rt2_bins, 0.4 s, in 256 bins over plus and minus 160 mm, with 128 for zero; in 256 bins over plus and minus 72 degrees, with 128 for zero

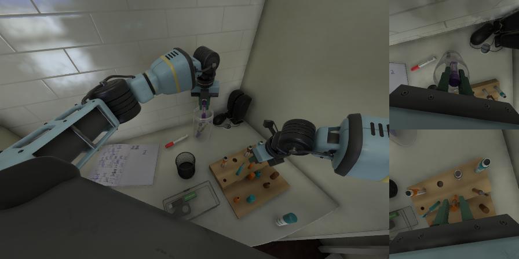R 503 -119 112, 20 16 -97, 59 -81 -1, 25. L 654 140 193, 7 0 -100, 25 -97 2, 19. Base. Head 19 48. Camera 184 25 570, 63 22 -74, 32 -95 0

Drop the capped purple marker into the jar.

0 128 128 128 128 128 128 255 128 128 128 128 128 128 180 128 128 128 128 128
